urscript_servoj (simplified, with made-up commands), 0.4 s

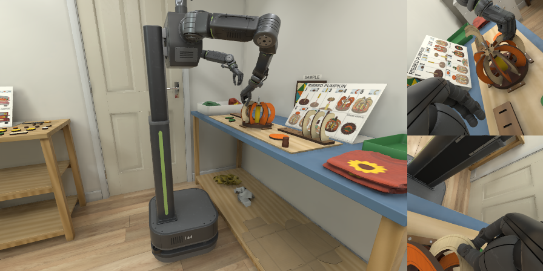R joints 83 39 -115 102 111 -46 -108, 416 -87 949, 32 19 -93, -83 53 -18, 0, tips 31 46 98, 20 48 105, 4 31 97, -8 36 47, -18 35 43. L joints 88 63 -102 103 111 -46 -43, 488 216 1062, 0 0 -100, -34 94 0, 18, tips 13 -24 104, 20 -55 106, 6 -54 105, -8 -34 55, -18 -33 50. Torso joints 860. Base. Camera -157 -1122 1088, 26 92 -28, 96 -28 -1
right: servoj([1.4407, 0.6870, -2.0104, 1.7815, 1.9342, -0.7990, -1.8930])
right: rq_move(255)
right: set_thumb([0.031, 0.046, 0.098])
right: set_index([0.020, 0.048, 0.105])
right: set_middle([0.004, 0.031, 0.097])
right: set_ring([-0.008, 0.036, 0.047])
right: set_little([-0.018, 0.035, 0.043])
left: servoj([1.5382, 1.1061, -1.7888, 1.7944, 1.9381, -0.8064, -0.7475])
left: rq_move(198)
left: set_thumb([0.013, -0.024, 0.104])
left: set_index([0.020, -0.055, 0.106])
left: set_middle([0.006, -0.054, 0.105])
left: set_ring([-0.008, -0.034, 0.055])
left: set_little([-0.018, -0.033, 0.050])
set_torso([0.860])
set_base([0.000, 0.000, 0.0000])

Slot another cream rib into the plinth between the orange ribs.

right: servoj([1.4353, 0.6821, -2.0080, 1.7751, 1.9322, -0.7963, -1.9045])
right: set_thumb([0.020, 0.068, 0.084])
right: set_index([0.016, 0.027, 0.096])
right: set_middle([0.004, 0.031, 0.096])
right: set_ring([-0.009, 0.035, 0.047])
left: servoj([1.5397, 1.1094, -1.7891, 1.7989, 1.9366, -0.8060, -0.7459])
left: rq_move(197)
left: set_middle([0.006, -0.055, 0.105])
left: set_ring([-0.008, -0.035, 0.055])
